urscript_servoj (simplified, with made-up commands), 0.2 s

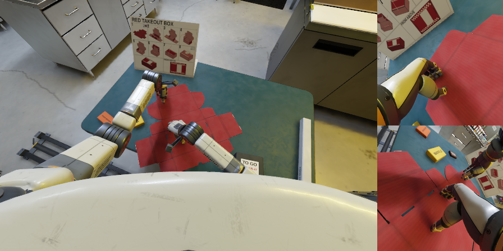R joints 9 7 -48 98 4 -61 10, 418 65 765, 2 0 -100, 76 65 2, 88, tips 9 -7 124, 21 97 125, 2 96 124, -12 99 122, -28 99 105. L joints 39 6 -27 55 15 -66 17, 656 145 773, -23 1 -97, -97 5 23, 32, tips 15 -24 124, 20 -71 125, 3 -72 126, -12 -71 122, -27 -72 109. Torso joints 765. Base. Head 0 62. Camera 111 -1 1457, 47 0 -88, 0 -100 0
right: servoj([0.1515, 0.1276, -0.8431, 1.7100, 0.0775, -1.0644, 0.1752])
right: rq_move(20)
right: set_thumb([0.009, -0.007, 0.124])
right: set_index([0.021, 0.097, 0.125])
right: set_middle([0.002, 0.096, 0.124])
right: set_ring([-0.012, 0.099, 0.122])
right: set_little([-0.028, 0.099, 0.105])
left: servoj([0.6755, 0.1134, -0.4757, 0.9570, 0.2605, -1.1493, 0.2882])
left: rq_move(170)
left: set_thumb([0.015, -0.024, 0.124])
left: set_index([0.020, -0.071, 0.125])
left: set_middle([0.003, -0.072, 0.126])
left: set_ring([-0.012, -0.071, 0.122])
left: set_little([-0.027, -0.072, 0.109])
set_torso([0.765])
set_base([0.000, 0.000, 0.0000])
set_head([-0.0010, 1.0822])

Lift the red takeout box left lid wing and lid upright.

right: servoj([0.1206, 0.1210, -0.8640, 1.7154, 0.0222, -1.0695, 0.2419])
right: rq_move(26)
right: set_thumb([0.015, -0.004, 0.125])
right: set_middle([0.004, 0.099, 0.125])
right: set_little([-0.028, 0.100, 0.105])
left: servoj([0.6502, 0.1085, -0.4834, 0.9831, 0.2543, -1.1666, 0.3028])
left: rq_move(155)
left: set_index([0.021, -0.078, 0.126])
left: set_middle([0.004, -0.074, 0.126])
set_torso([0.764])
set_base([0.000, 0.000, -0.0001])
